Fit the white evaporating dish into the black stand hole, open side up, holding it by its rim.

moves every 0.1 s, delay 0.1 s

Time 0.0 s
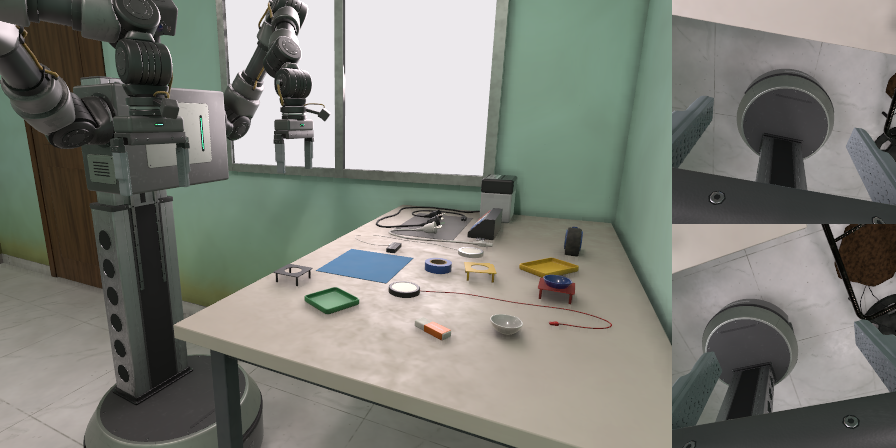C513 R418526439500600500449500414110e363447415 L472527527500600500449500414110e463419581

hold
B504500501
B513500505
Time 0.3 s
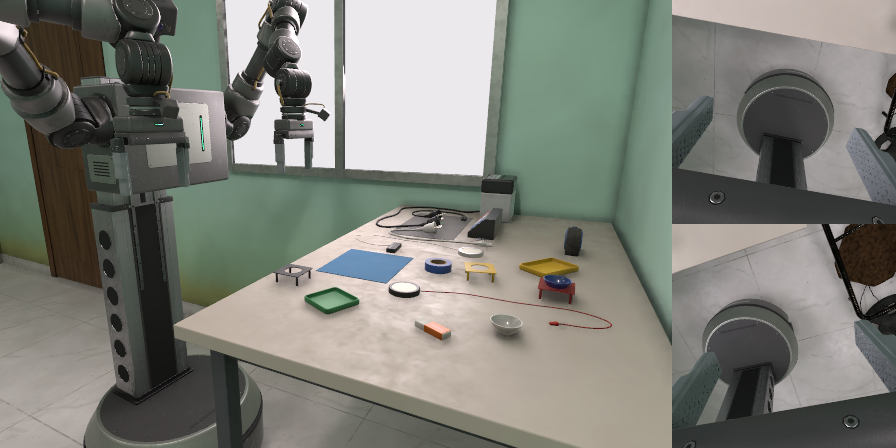C513 R418526439500600500449500414110e363447415 L472527527500600500449500414110e463419581

B526500510
B539501514
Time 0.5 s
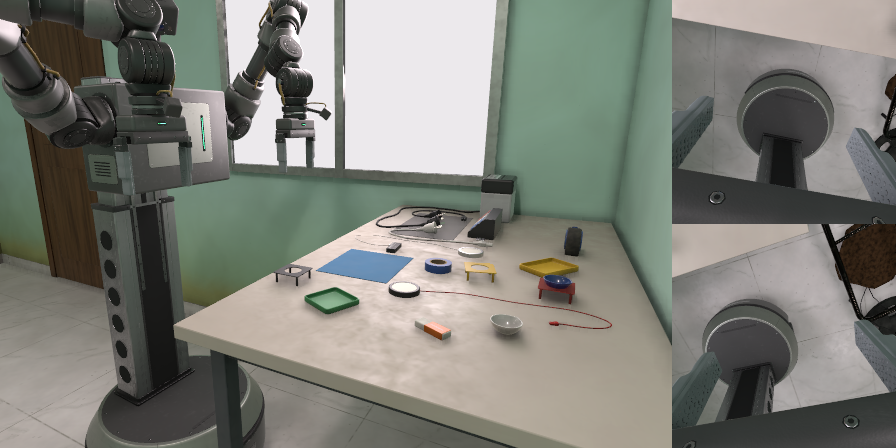C513 R421525438501600500450500414110e365447413 L475526527501600500450500414110e465419580

B550501518
B558501520
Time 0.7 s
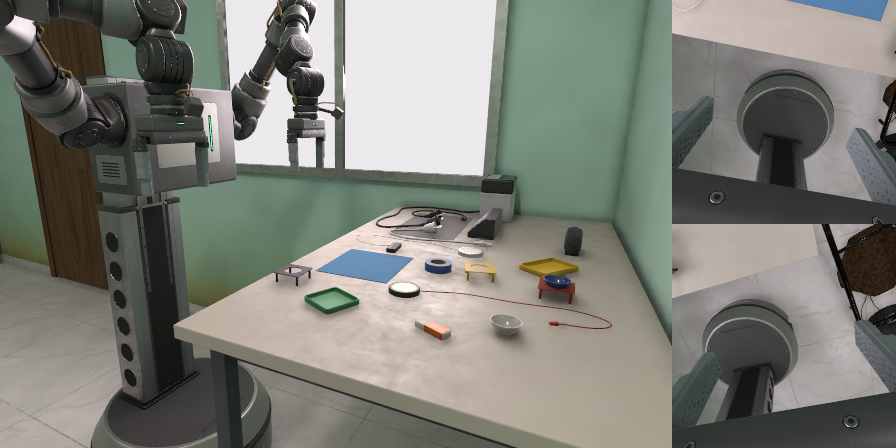C513 R432526435501600500452500412110e375447410 L484526525501600500452500412110e471419578

B564501521
B565501523
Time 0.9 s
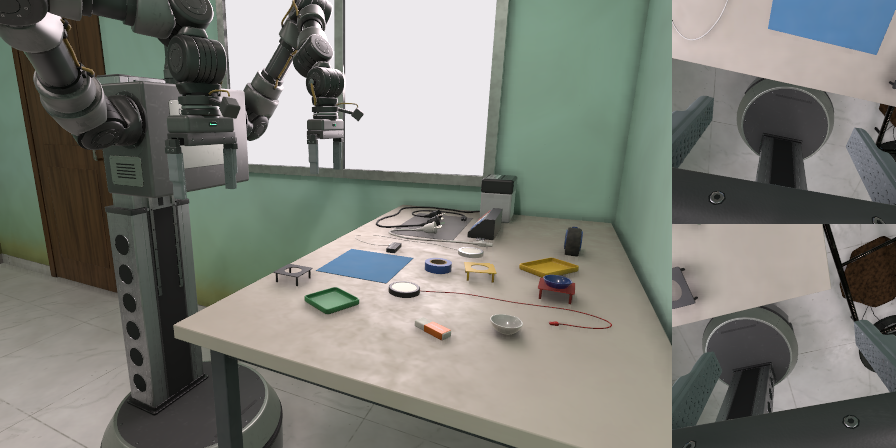C513 R448526430500600500454500411110e389447404 L496527522500600500454500411110e481419576

R501500500 B563501523
L500500501 B560501522
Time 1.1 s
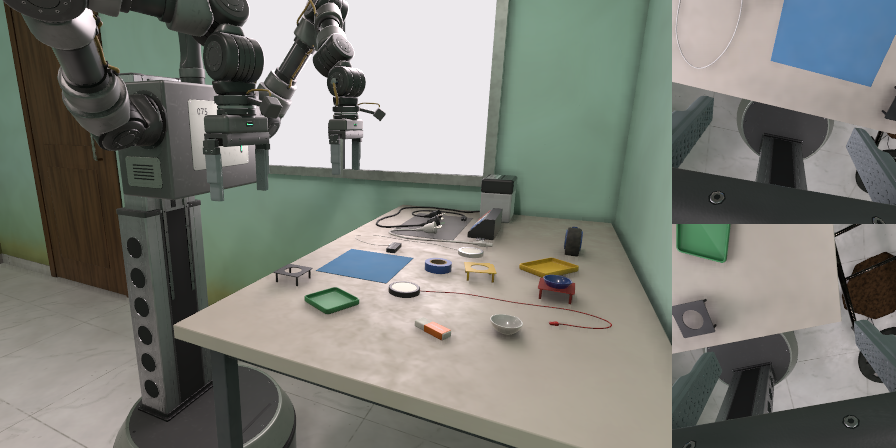C513 R464526426500600500457500410110e406447398 L509527519500600500457500410110e492419572

B553501519
R498499501 B544501516
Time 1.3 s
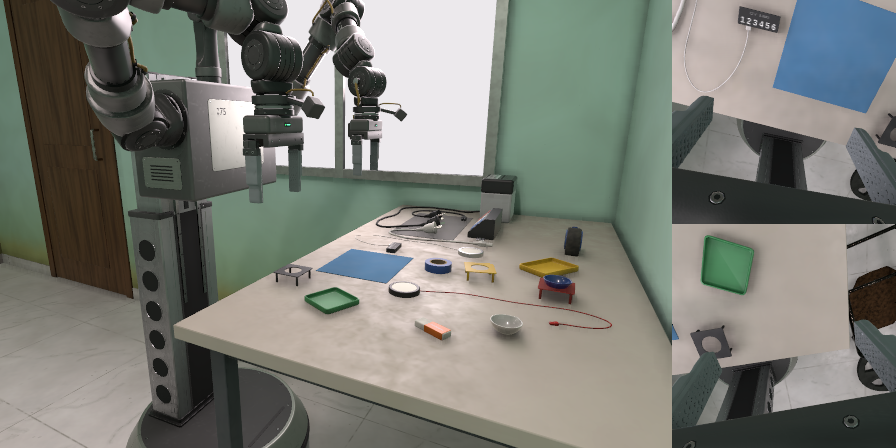C513 R479526423500600500460500408110e423447393 L521527518500600500460500408110e503419570

B531501511
B517500505
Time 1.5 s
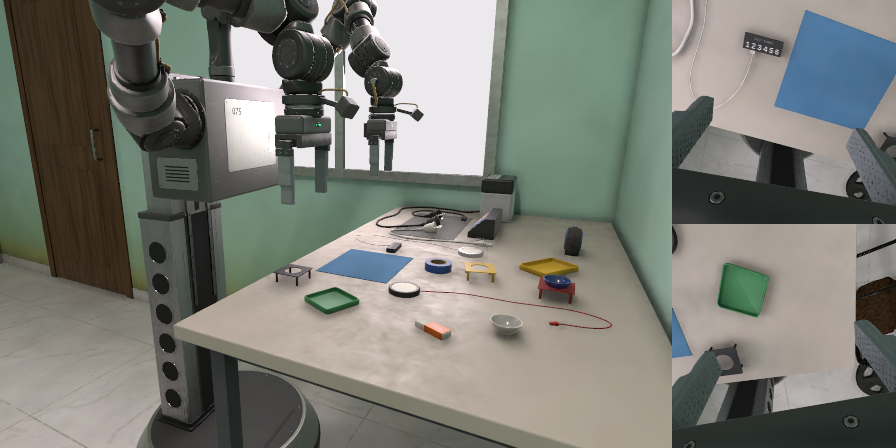C513 R490526422500600500462500407110e435447390 L530527517500600500462500407110e511419569

hold
hold
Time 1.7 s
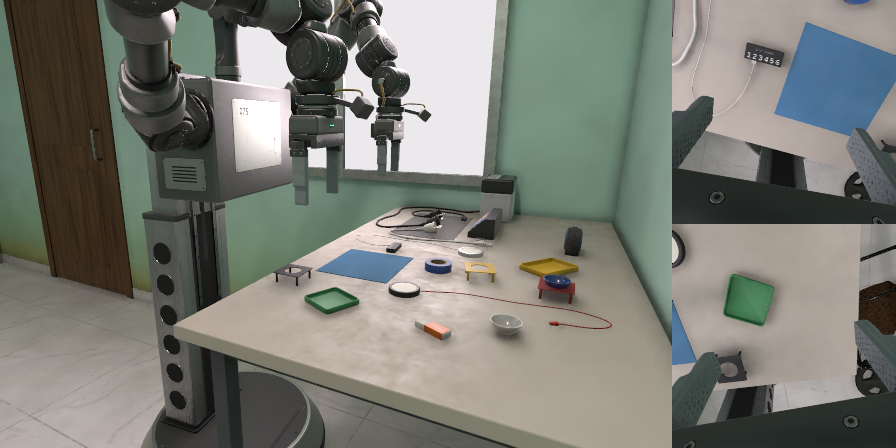C513 R493526421500600500463500407110e441447388 L533527517500600500463500407110e515419568

hold
hold
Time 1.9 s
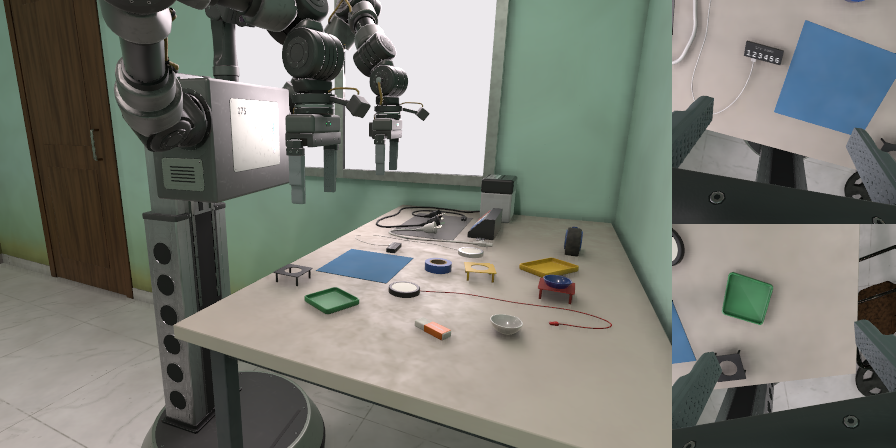C513 R491526421500600500463500407110e441447388 L531527517500600500463500407110e515419568

hold
hold
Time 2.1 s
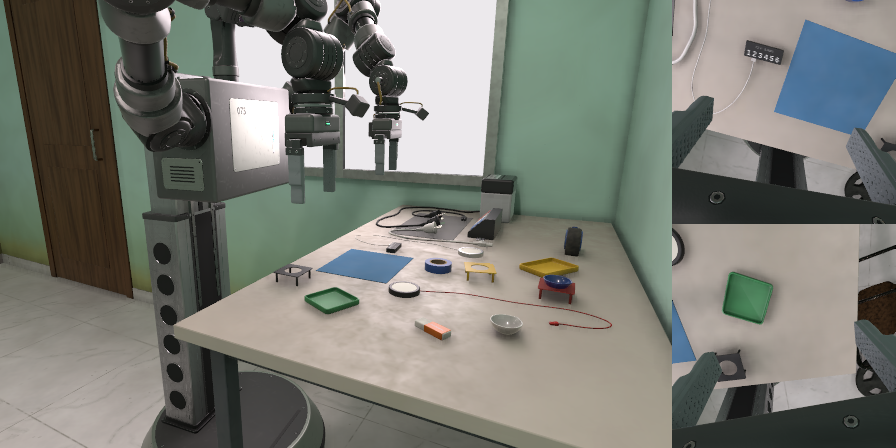C513 R492526421500600500463500407110e440447388 L532527517500600500463500407110e515419568

hold
hold
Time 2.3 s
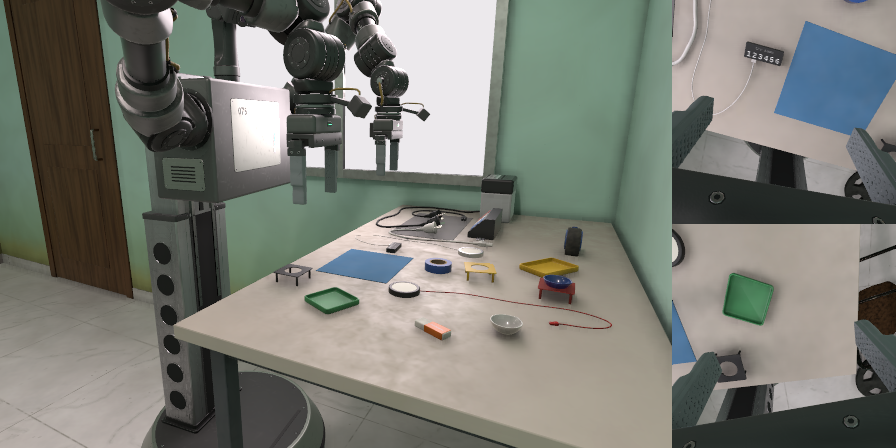C513 R492526421500600500463500407110e441447388 L532527517500600500463500407110e515419568

R508503499501502499460e503498502
R518507496502504499460e507497505
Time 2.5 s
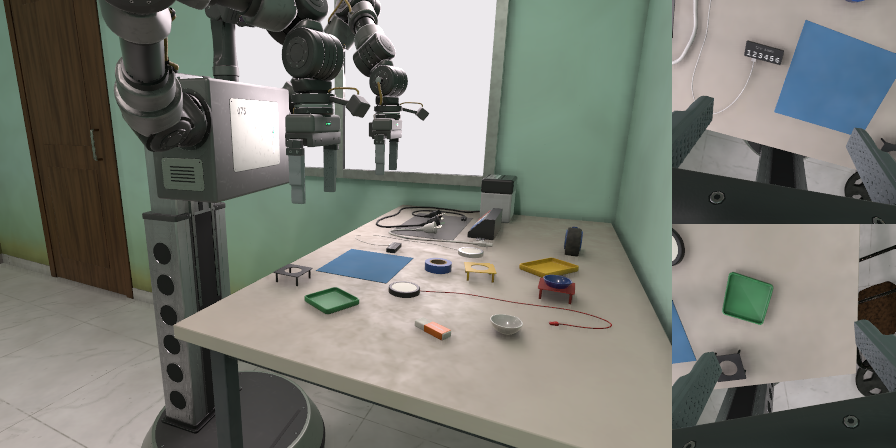C513 R492526421500600500462500407110e441447388 L532527517500600500463500407110e515419568

R528511494503506498460e513502504
R534514493504507497460e518509503
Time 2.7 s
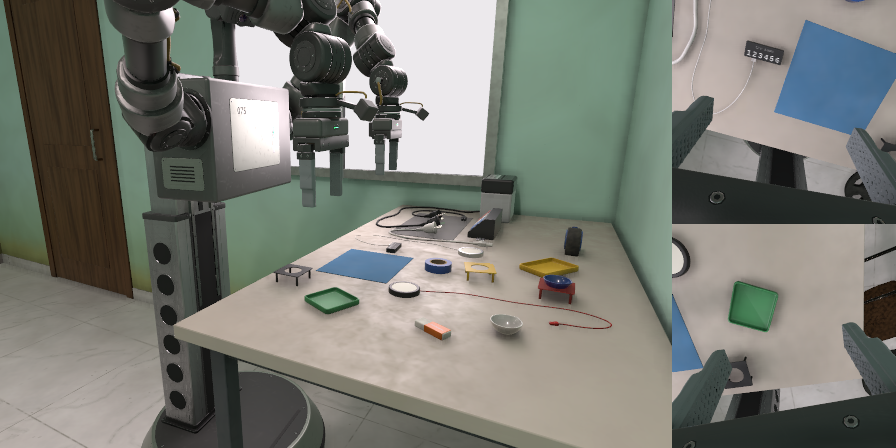C513 R497528420501600502459502409085e442446389 L532527517500600500463500407110e515419568

R541517492504507497460
R546519490504507497460
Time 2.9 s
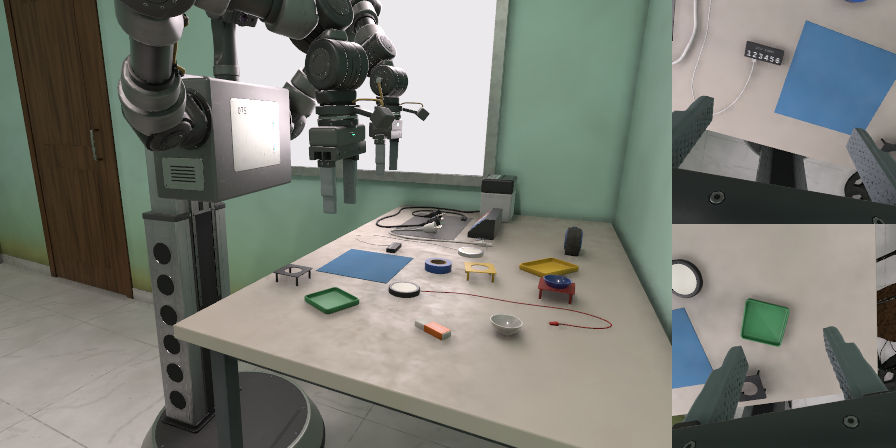C513 R504531419503600505454506411056e446448390 L532527517500600500463500407110e515419568

R549520489503508497500
R550520489503508496500
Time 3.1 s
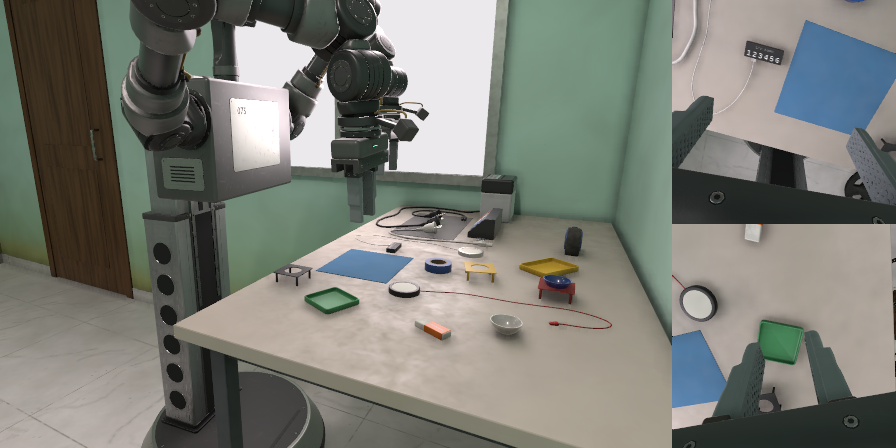C513 R514535416505600507450509414027e452451391 L532527517500600500463500407110e515419568

R550521489504508496500
R549521489504508496500
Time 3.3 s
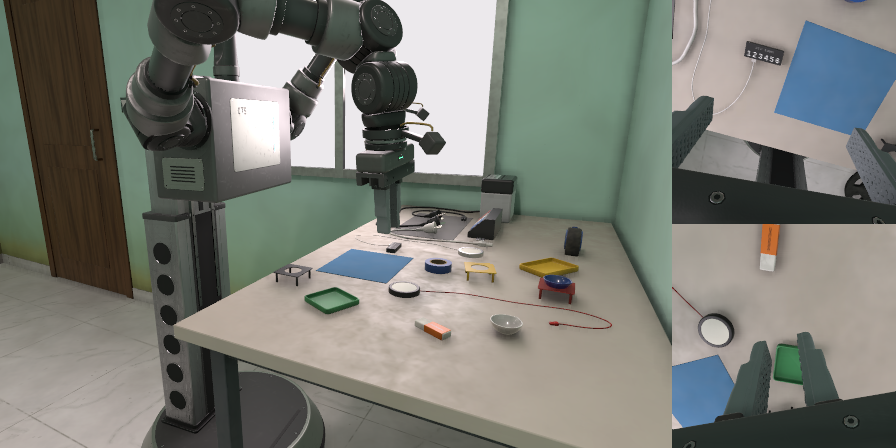C513 R524539414508599509445512417023e458455393 L532527517500600500463500407110e515419568

R548522489504508497500
R548522490503507497500
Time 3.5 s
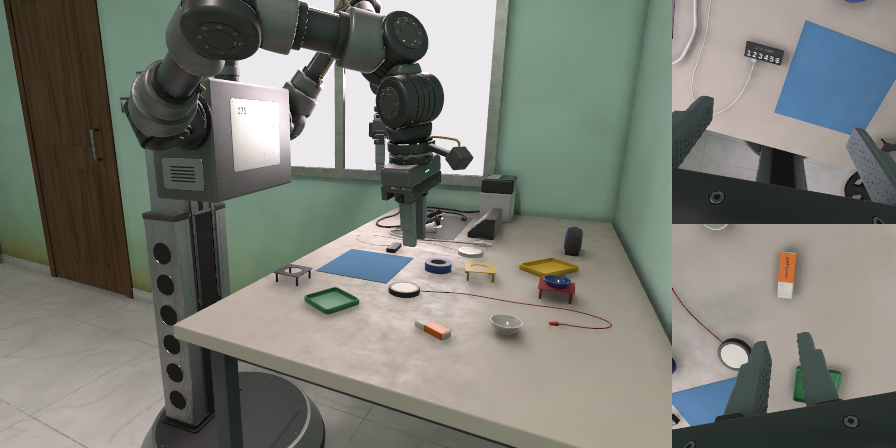C513 R534543411510599512441516421023e465460395 L532527517500600500463500407110e515419568

R548525490503507496500e534534518
R546527491504508496500e534537521
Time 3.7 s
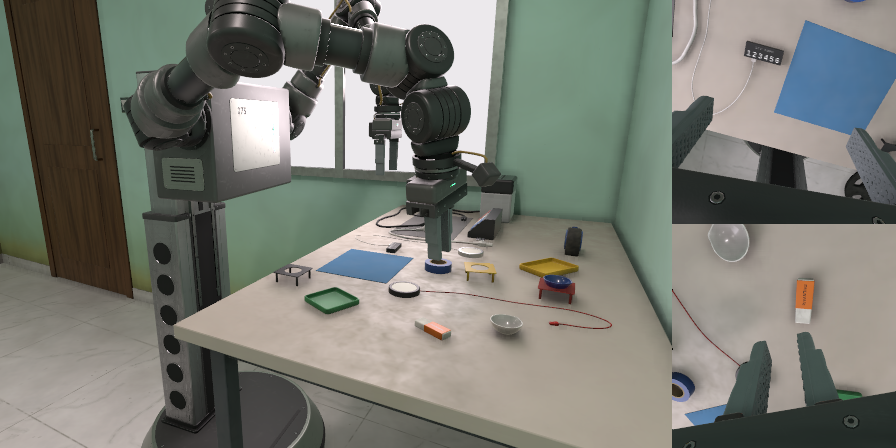C513 R544548409512598514437518424023e472465399 L532527517500600500463500407110e515419568

R543530491504508496500e534541525
R538530492503508496500
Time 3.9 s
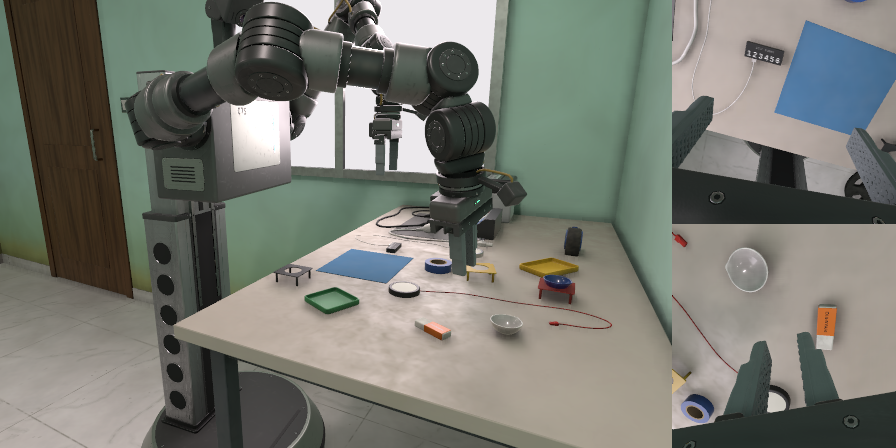C513 R554554407516597516433522429023e480473403 L532527517500600500463500407110e515419568

R528531494503507497500
R519527496502505498500
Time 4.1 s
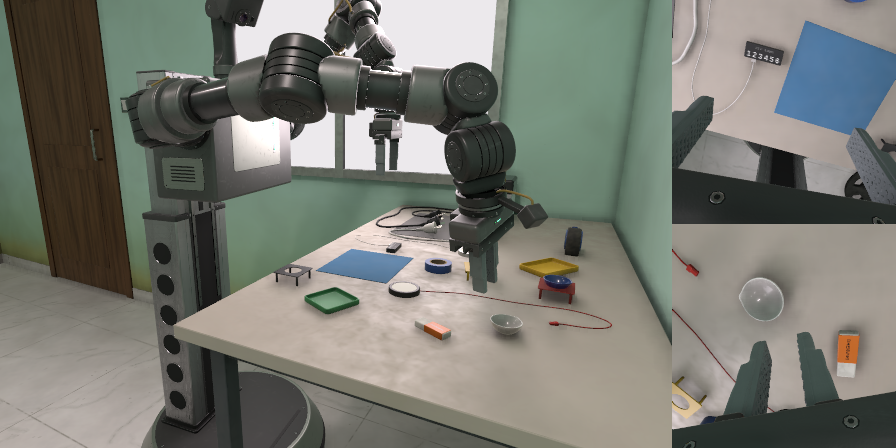C513 R561560406519597518430526433023e486481409 L532527517500600500463500407110e515419568

R511521498
R507515499500501499500
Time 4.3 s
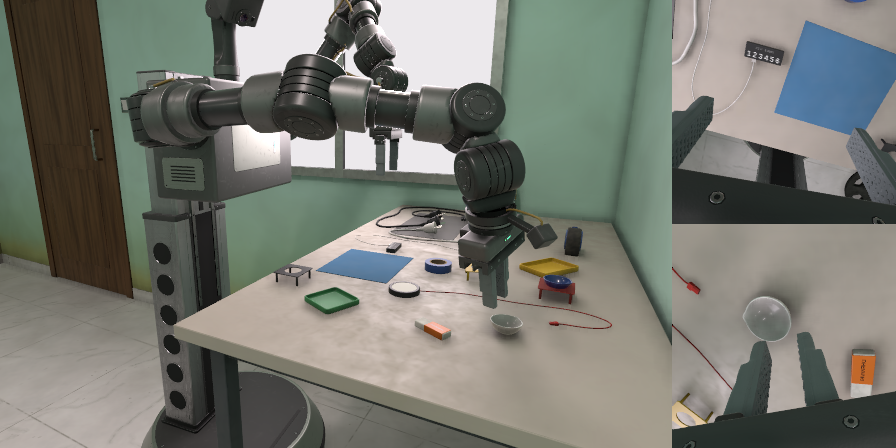C513 R564566405520596518429527435023e491487415 L532527517500600500463500407110e515419568

R503508499
hold
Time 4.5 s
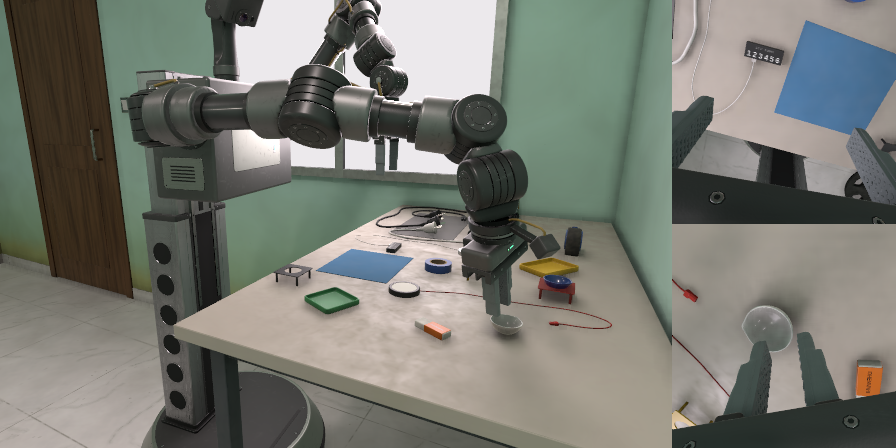C513 R565569405520596518429527436023e493490417 L532527517500600500463500407110e515419568

hold
hold
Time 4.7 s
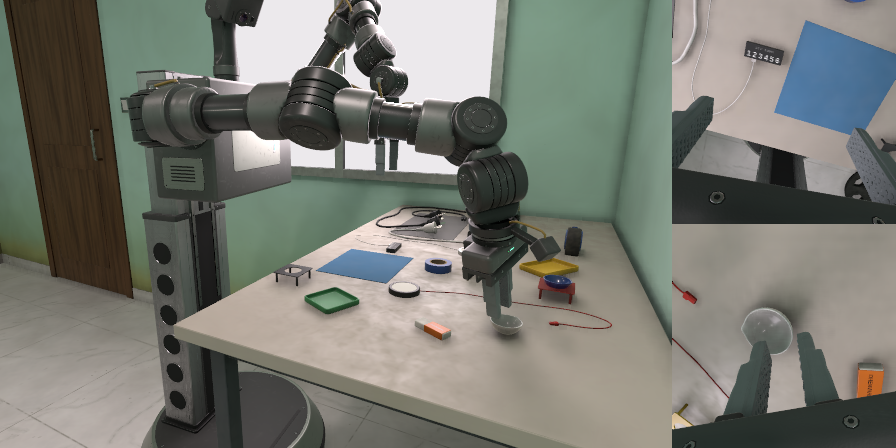C513 R566569405521596518429528436023e493491417 L532527517500600500463500407110e515419568

R500505500
R501511500
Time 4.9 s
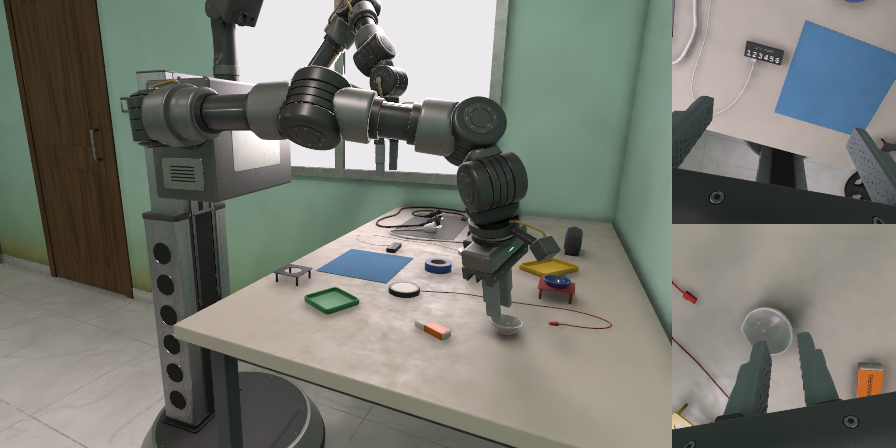C513 R566569405521596518429528436023e493491417 L532527517500600500463500407110e515419568

R501515500
R501514500
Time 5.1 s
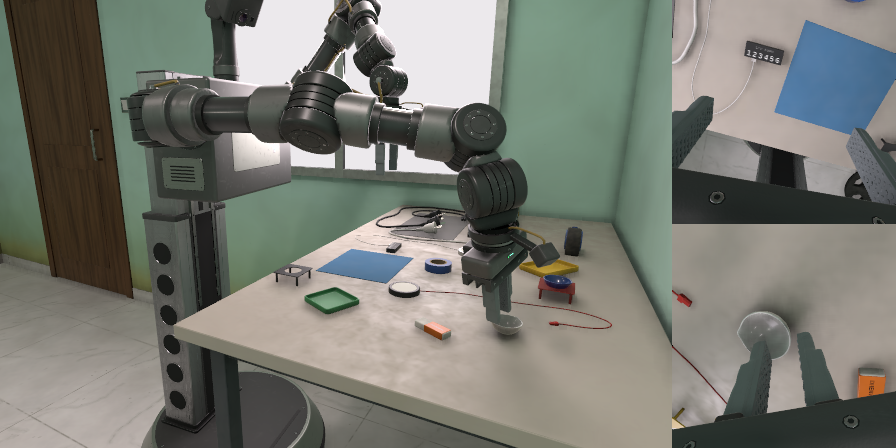C513 R566572405521596518429528436023e493493418 L532527517500600500463500407110e515419568

R500510500
R500507500
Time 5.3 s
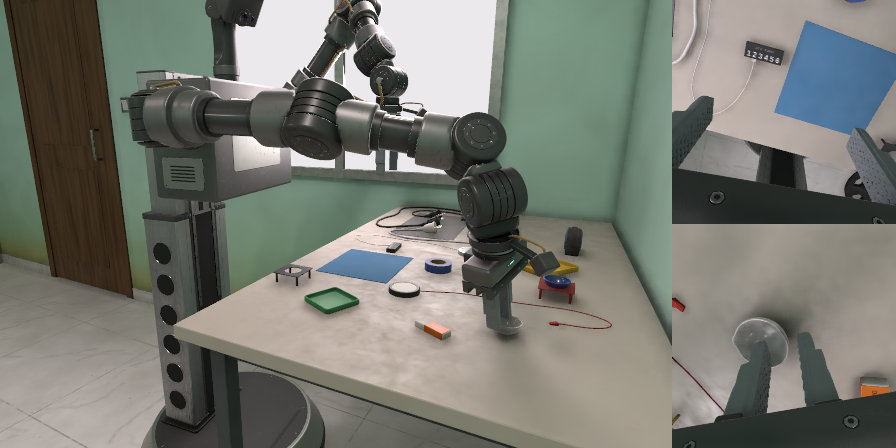C513 R566574404521596518429528436023e494495419 L532527517500600500463500407110e515419568

R500503500
R500501500
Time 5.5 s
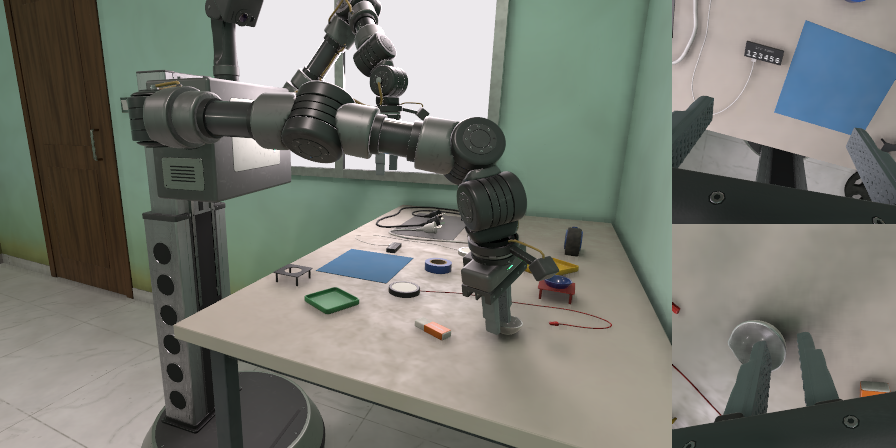C513 R566576404521596518429528436023e494496419 L532527517500600500463500407110e515419568

hold
R500500500500500500495
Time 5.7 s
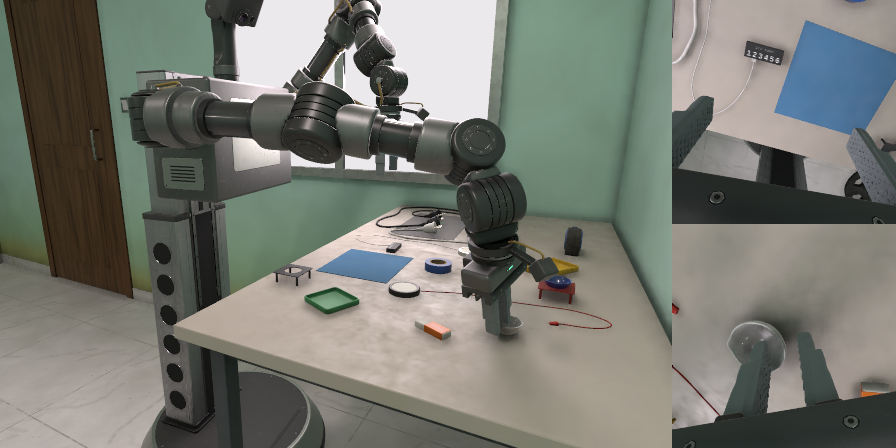C513 R566576405521596518429528436023e494496419 L532527517500600500463500407110e515419568

hold
R500500500500500500495
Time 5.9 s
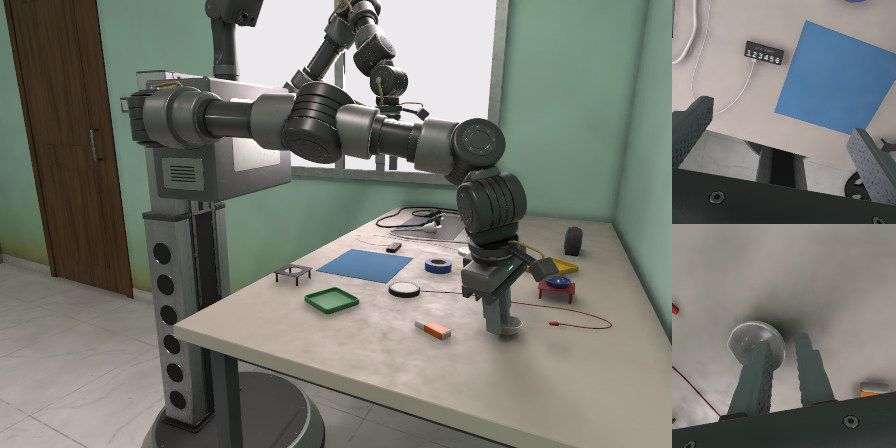C513 R566576404521596518429528436018e494496419 L532527517500600500463500407110e515419568

R500500500
R500500500500500500495
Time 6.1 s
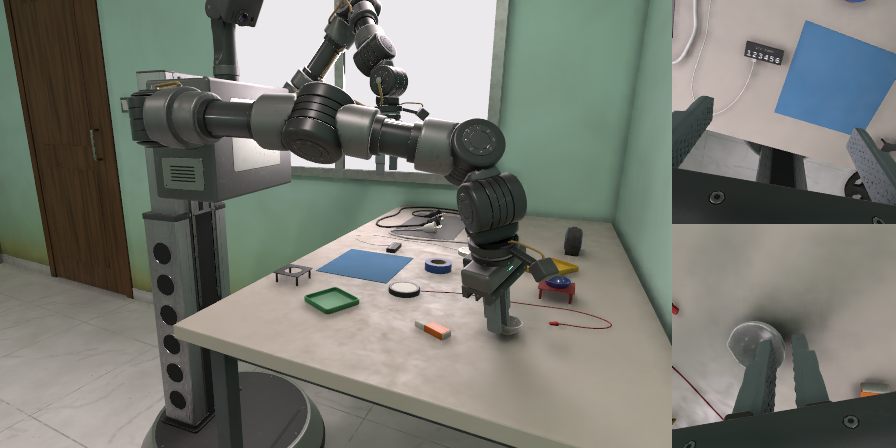C513 R566576404521596518429528436014e494496419 L532527517500600500463500407110e515419568

hold
R500500500500500500497
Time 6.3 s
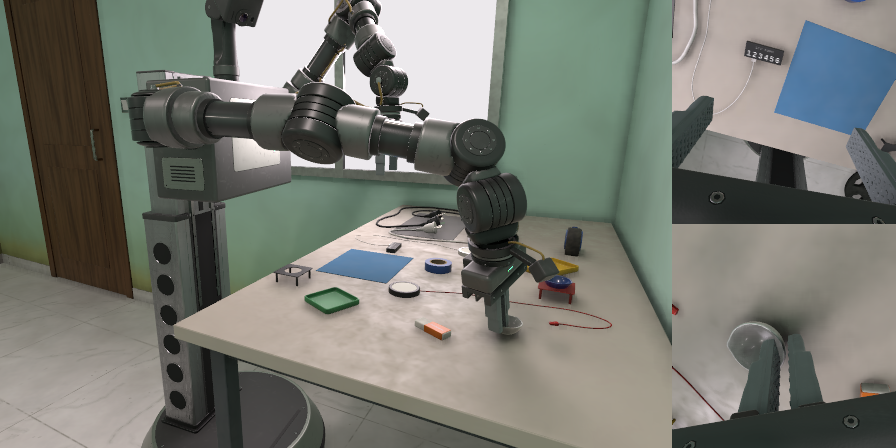C513 R566576404521596518429528436009e494497419 L532527517500600500463500407110e515419568

hold
R500500500500500500497
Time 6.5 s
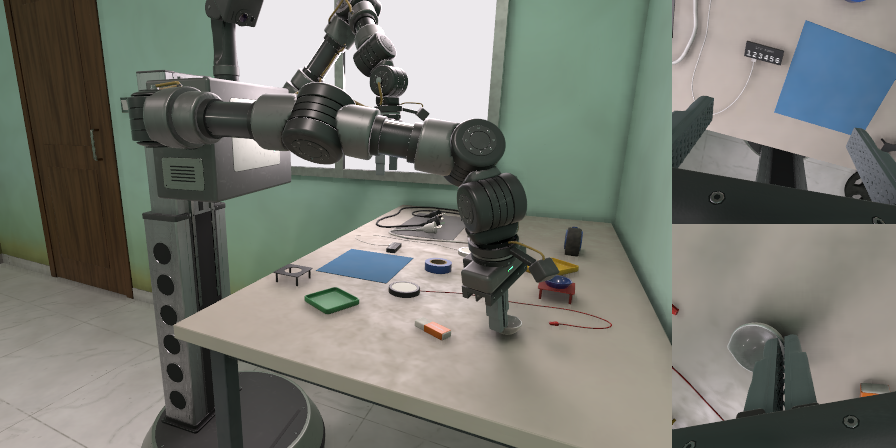C513 R566576404521596518429528436004e494497420 L532527517500600500463500407110e515419568

hold
hold
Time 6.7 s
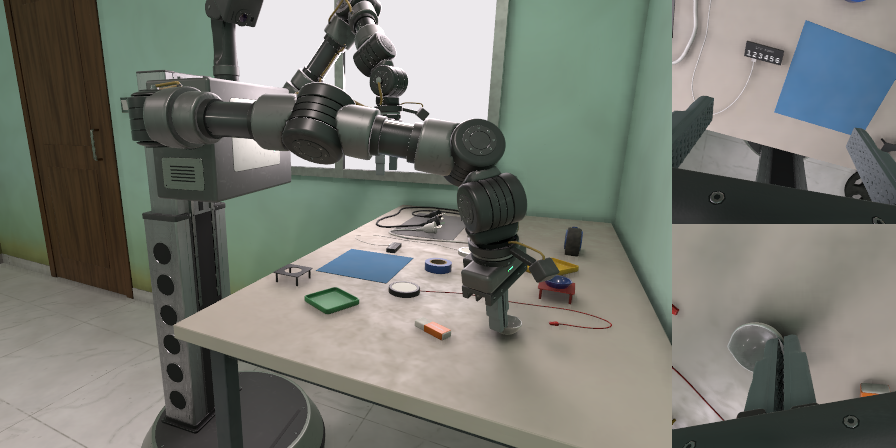C513 R566576404521596518429528436003e494497420 L532527517500600500463500407110e515419568

R500494500500500500504
R500486501
